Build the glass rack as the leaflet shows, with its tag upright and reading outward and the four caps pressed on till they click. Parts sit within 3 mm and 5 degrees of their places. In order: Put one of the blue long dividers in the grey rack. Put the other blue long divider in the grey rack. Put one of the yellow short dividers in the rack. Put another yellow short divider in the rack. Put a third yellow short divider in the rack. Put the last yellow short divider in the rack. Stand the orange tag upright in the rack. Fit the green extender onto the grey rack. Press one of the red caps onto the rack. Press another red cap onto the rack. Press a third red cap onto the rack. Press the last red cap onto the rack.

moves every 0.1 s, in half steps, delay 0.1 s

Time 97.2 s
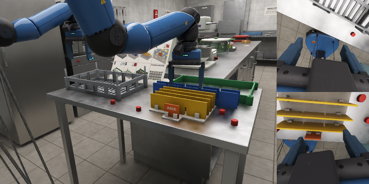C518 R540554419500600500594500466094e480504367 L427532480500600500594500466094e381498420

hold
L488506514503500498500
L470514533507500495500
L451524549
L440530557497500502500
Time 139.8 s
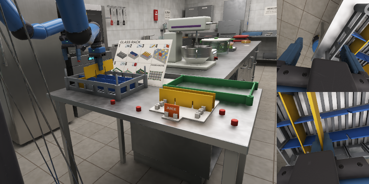C518 R439557530504600505582500443008e440501447 L388544566500600500594500466094e359494492

R499520496498502501500
R500528497497502502500
R500550500493500505500
R501570502490500507500
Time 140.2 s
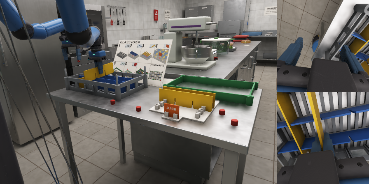C518 R439563530503600504582500442008e440500449 L388544566500600500594500466094e359494492

R500564500493500505500
R499548498
R499524498500500500500
R499506498
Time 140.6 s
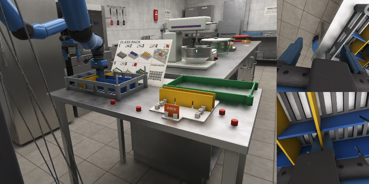C518 R439576530500600500582499442008e440498452 L388544566500600500594500466094e359494492

hold
hold
R500502500498500501516
hold
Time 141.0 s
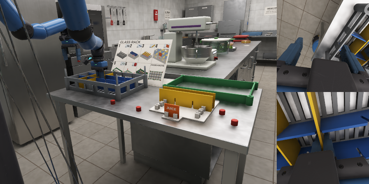C518 R439576530500600500582500442008e440498452 L388543566500600500594500466094e359494492

hold
hold
hold
hold
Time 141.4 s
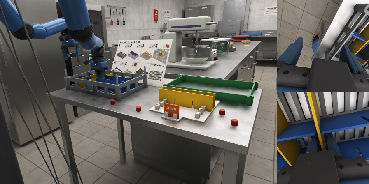C518 R439576530500600499582500442024e440498453 L388544566500600500594500466094e359494492

R500494500
R500470500
R499446498
R500434497
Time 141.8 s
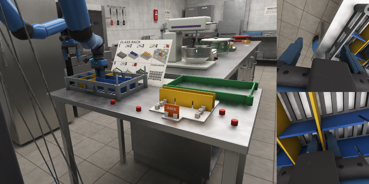C518 R439570530500600499582500442024e440499451 L388544566500600500594500466094e359494492

R507436493
R524452478500506500500
R545472459500512500500
R569482438500522500500
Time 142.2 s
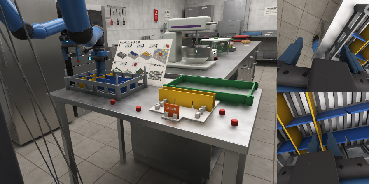C518 R444560525500600500579500439024e442502445 L388544566500600500594500466094e359494492

R584488424498528501500
R589496418497534500500
R591500417499538498500
R591502417499542498500
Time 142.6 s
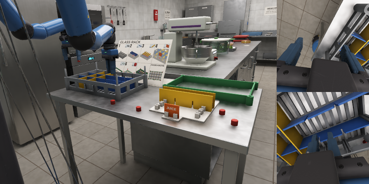C518 R464558508500600500562500421024e446507431 L389543566500600500594500466094e359494492

R591502417499544498500
R591504417500546500500
R591506417500548500500
R591506417499548498500
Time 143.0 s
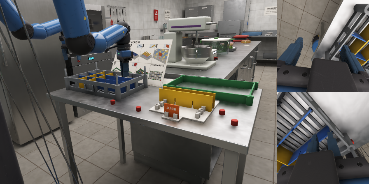C518 R484559491499600500531501405024e448509420 L388544566500600500594500466094e359494492

R591506417497550500500
R591506417497550500500
R591508417499548498500
R592508419499548498500
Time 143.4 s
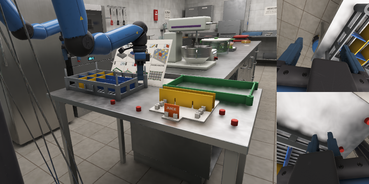C518 R504560473499600500494500400024e449509416 L388544566500600500594500466094e359494492

R592506419499546498500
R593506416499544498500
R593506416499540498500
R592506419499536498500
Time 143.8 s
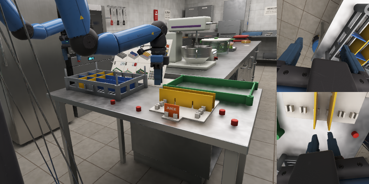C518 R524561455499600501462500407024e455508416 L388544566500600500594500466094e359494492

R590506420499532498500
R582504426499526498500
R569504438499520498500
R541502464499512498500
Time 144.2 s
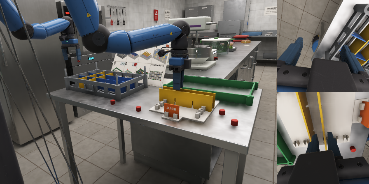C518 R542563440499600501444500417024e466506416 L388544566500600500594500466094e359494492

R514500488
hold
hold
R500498500
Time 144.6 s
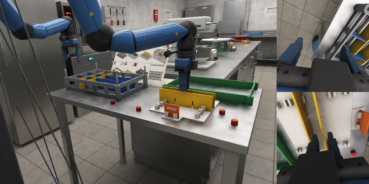C518 R543563438499600501443500418024e467506416 L388544566500600500594500466094e359494492

hold
hold
R502498499
hold
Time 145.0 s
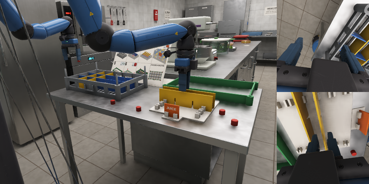C518 R543562438499600501443500418024e467506416 L388543566500600500594500466094e359494492

hold
R500500500
hold
R500510500
